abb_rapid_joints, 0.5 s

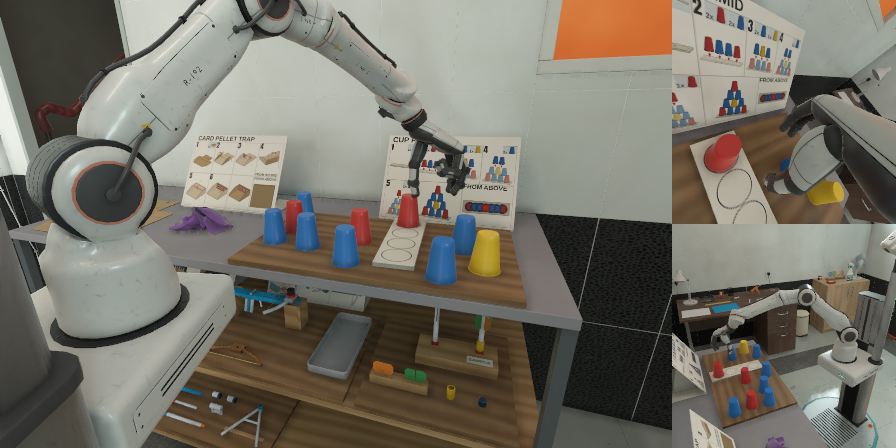R joints 35 42 72 -43 44 41, 674 -486 957, -1 0 -100, 40 -92 -1, 89, tips 21 11 177, 34 121 178, 9 121 178, -14 57 94, -30 56 84. Torso joints 526. Base. Camera -339 -365 1214, 93 14 -34, 14 -99 -3
MoveAbsJ [34.5,42.3,71.9,-42.7,44.0,40.6], vmax, fine, tool0;
g_MoveTo 88.7;
Set_thumb [21.1,11.4,176.5];
Set_index [33.6,121.5,178.3];
Set_middle [8.8,121.3,177.9];
Set_ring [-13.8,57.0,93.8];
Set_little [-30.5,55.9,84.2];
Set_torso [525.9];
Set_base [0.0,0.0,0.0];

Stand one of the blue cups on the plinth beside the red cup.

MoveAbsJ [44.7,39.4,78.6,-27.9,31.7,21.4], vmax, fine, tool0;
g_MoveTo 89.1;
Set_thumb [21.2,11.6,176.5];
Set_index [33.5,121.1,178.2];
Set_middle [8.8,120.9,177.8];
Set_ring [-13.8,57.0,94.0];
Set_little [-30.2,55.8,83.7];
Set_base [-0.1,0.1,0.0];
